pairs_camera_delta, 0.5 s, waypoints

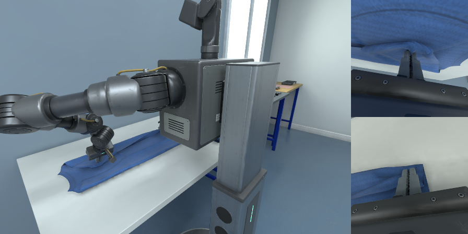R -108 77 1295, -53 47 71, 70 -23 67, 3. L -386 214 899, -38 63 68, -75 22 -63, 3. Base. Camera 531, -1 -95 -33

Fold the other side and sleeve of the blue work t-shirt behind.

R: position x=+4 y=-1 z=-4 rotation rx=+0.0 ry=+0.1 rz=-0.1 grip=+25 | L: position x=+5 y=+1 z=-5 grip=+25
